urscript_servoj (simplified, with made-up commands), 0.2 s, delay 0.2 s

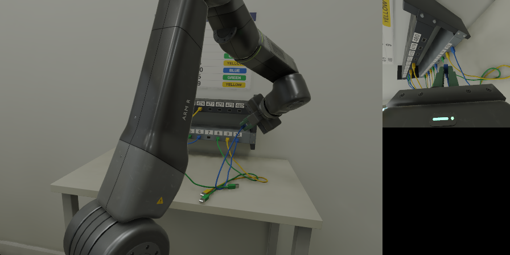R joints 15 27 77 60 64 -25, 623 -5 981, 50 67 -55, 2 -65 -76, 10. Torso joints 312. Base. Camera -145 -244 1144, 84 50 -22, 51 -86 3
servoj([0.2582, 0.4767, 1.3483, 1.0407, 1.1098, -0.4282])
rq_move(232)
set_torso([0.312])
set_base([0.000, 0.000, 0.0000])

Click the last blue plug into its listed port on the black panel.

servoj([0.2945, 0.6043, 1.2684, 1.3801, 1.4931, -0.4208])
rq_move(255)
set_base([0.000, 0.000, -0.0001])
